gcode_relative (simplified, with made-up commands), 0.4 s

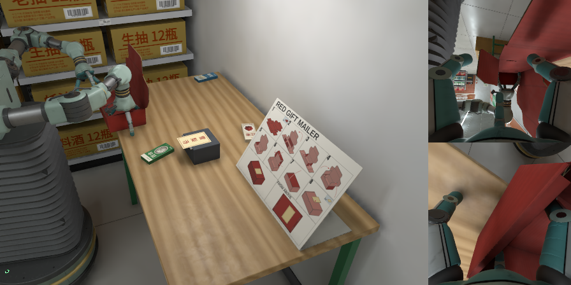R 539 43 15, -1 3 -100, -26 97 3, 134, tips 0 -76 146, 64 37 146, -65 38 147. L 370 309 58, 29 -68 -67, 64 66 -39, 105, tips 0 61 147, 52 -30 147, -52 -30 147. Base. Camera 681 -1291 828, 15 80 -58, 98 -18 0

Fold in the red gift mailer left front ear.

T1 G91 G1 X0.0 Y0.0 Z0.0 A0.0 B0.0 C0.0 S138.7
T1 M100 (index) 1.9 1.1 0.1
T1 M100 (middle) -0.9 0.4 0.2
T2 G91 G1 X0.9 Y0.0 Z-1.3 A0.0 B0.0 C0.0 S105.8
